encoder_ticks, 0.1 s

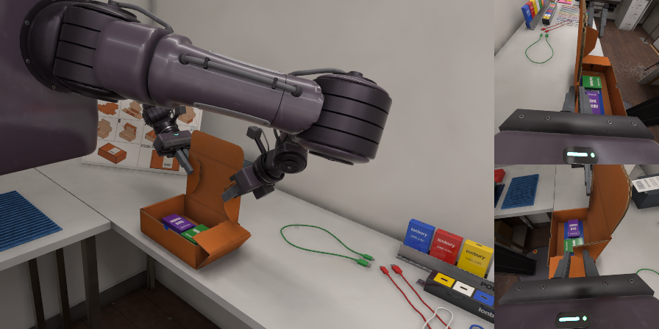R joints 73 64 -95 105 -43 23 44, 447 -138 972, 0 71 -71, 100 -3 -3, 24. L joints 58 43 -75 79 -53 31 30, 508 65 956, -8 -83 -55, -100 7 5, 6. Torso joints 820. Base. Camera -207 -679 1387, 74 57 -37, 63 -77 8
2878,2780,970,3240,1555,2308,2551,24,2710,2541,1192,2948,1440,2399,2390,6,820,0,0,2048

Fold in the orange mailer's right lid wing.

2857,2805,970,3282,1602,2262,2526,12,2681,2574,1206,3008,1485,2356,2379,0,820,0,0,2048
